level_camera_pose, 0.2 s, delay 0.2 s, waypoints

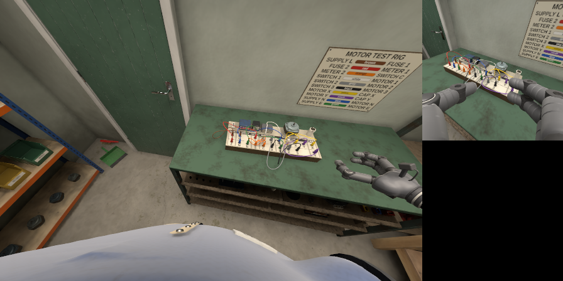R 538 491 287, -24 42 87, 96 -2 28, 60, tips 0 -42 167, 15 40 169, -15 41 169. Base. Camera 755, 0 78 62, 100 1 0
R635623322476542587596498528060t500500500i500500500m500500500 B500500500

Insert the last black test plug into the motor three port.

done
